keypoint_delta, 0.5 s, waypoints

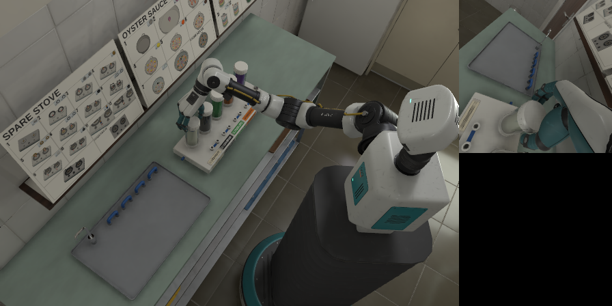R -41 1297 897, 0 100 1, -71 1 -70, 63, tips 15 8 125, 24 86 125, 6 86 126, -10 40 66, -21 39 59. Base. Camera 1485, 6 86 51, 100 -8 0

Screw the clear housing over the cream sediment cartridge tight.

R499499501468501522530499472t499499500i500500500m500500500r500499500l500500499 B500500500
